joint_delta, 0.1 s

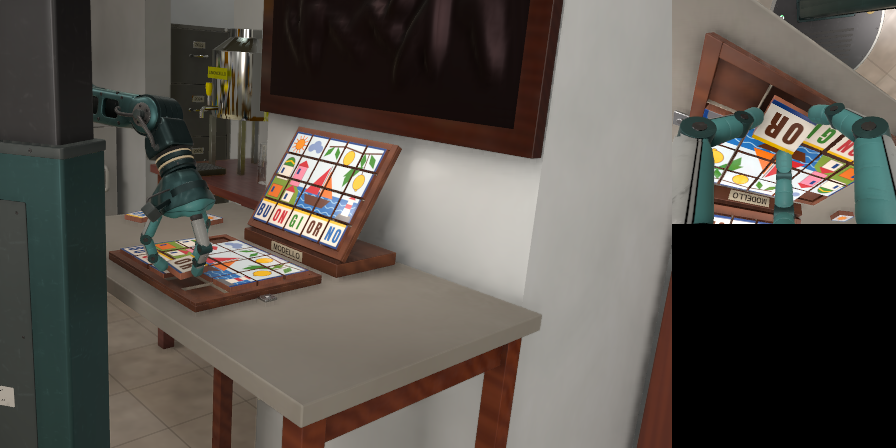R joints 107 -24 112 -7 -52 -156, 29 -203 849, 14 0 -99, 58 81 8, 55, tips 0 -33 152, 33 19 152, -32 18 152. Torso joints 822. Base. Camera -957 -653 1195, 95 19 -24, 21 -97 6

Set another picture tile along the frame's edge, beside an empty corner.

R502505472500524499485t500506498i488493496m513493496 B500500500
